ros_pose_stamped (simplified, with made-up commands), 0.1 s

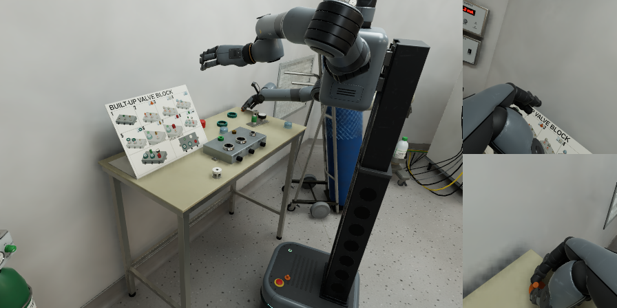R 628 -537 872, 58 32 -75, 30 -94 -17, 0, tips 16 37 123, 24 58 125, 6 44 69, -13 40 60. L 489 166 1289, 62 -62 -48, -74 -66 -11, 96, tips 17 13 122, 29 -106 123, 6 -107 125, -18 -107 121. Base. Camera 31 1163 1493, 32 -82 -47, -92 -39 5
right_pose: {position: {x: 0.6283, y: -0.5371, z: 0.8717}, orientation: {x: -0.927, y: -0.114, z: -0.330, w: 0.134}}
right_gripper: {position: 0.0000}
right_thumb: {thumb_x: 0.0157, thumb_y: 0.0372, thumb_z: 0.1229}
right_index: {index_x: 0.0245, index_y: 0.0579, index_z: 0.1249}
right_middle: {middle_x: 0.0056, middle_y: 0.0440, middle_z: 0.0687}
right_ring: {ring_x: -0.0132, ring_y: 0.0398, ring_z: 0.0603}
left_pose: {position: {x: 0.4890, y: 0.1665, z: 1.2886}, orientation: {x: 0.772, y: -0.379, z: 0.483, w: 0.165}}
left_gripper: {position: 0.0960}
left_thumb: {thumb_x: 0.0168, thumb_y: 0.0126, thumb_z: 0.1220}
left_index: {index_x: 0.0291, index_y: -0.1060, index_z: 0.1235}
left_middle: {middle_x: 0.0056, middle_y: -0.1069, middle_z: 0.1246}
left_ring: {ring_x: -0.0180, ring_y: -0.1070, ring_z: 0.1210}
base: {forward: 0.0000, left: 0.0000, turn_left: 0.000}

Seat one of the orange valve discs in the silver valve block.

right_pose: {position: {x: 0.6284, y: -0.5371, z: 0.8750}, orientation: {x: -0.927, y: -0.114, z: -0.330, w: 0.134}}
right_thumb: {thumb_x: 0.0187, thumb_y: 0.0452, thumb_z: 0.1209}
right_index: {index_x: 0.0235, index_y: 0.0493, index_z: 0.1220}
right_middle: {middle_x: 0.0056, middle_y: 0.0440, middle_z: 0.0661}
right_ring: {ring_x: -0.0132, ring_y: 0.0408, ring_z: 0.0577}
